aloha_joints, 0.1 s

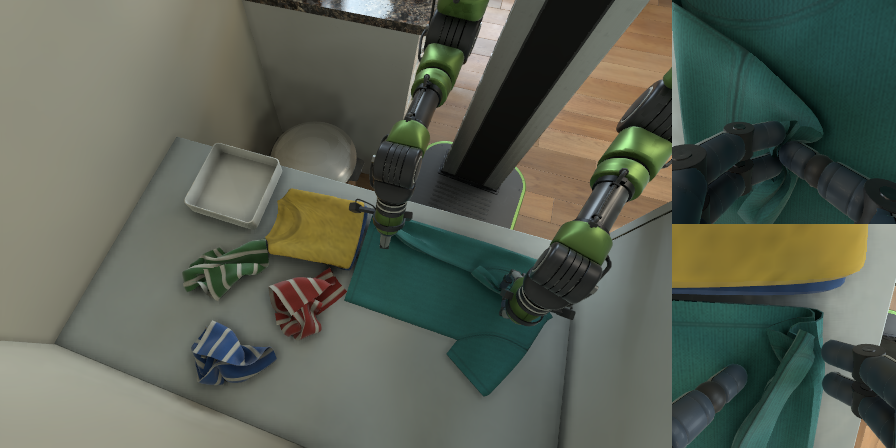R joints -2 3 93 7 -69 164, 507 -201 34, -20 -6 -98, -93 -29 21, 48, tips 0 -33 145, 12 32 147, -12 32 146. L joints -14 18 74 -5 -74 -164, 545 104 32, -37 -1 -93, 93 3 -37, 0, tips 0 6 141, 12 -8 144, -12 -8 144. Torso joints 718. Base. Camera 829 -139 831, -32 -20 -93, -43 90 -5
[-0.238, 0.310, 1.288, -0.089, -1.291, -2.857, 0.00, 0.000, 0.006, 0.141, 0.012, -0.008, 0.144, -0.012, -0.008, 0.144, -0.033, 0.056, 1.626, 0.130, -1.209, 2.858, 0.38, 0.000, -0.033, 0.145, 0.012, 0.032, 0.147, -0.012, 0.032, 0.146, 0.718, 0.000, 0.000, 0.000]

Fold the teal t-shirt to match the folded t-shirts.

[-0.238, 0.310, 1.288, -0.089, -1.290, -2.858, 0.00, 0.000, -0.014, 0.130, 0.012, 0.010, 0.135, -0.012, 0.009, 0.136, -0.027, 0.045, 1.636, 0.148, -1.178, 2.848, 0.38, 0.000, -0.033, 0.146, 0.012, 0.033, 0.146, -0.012, 0.033, 0.146, 0.718, 0.000, 0.000, 0.000]
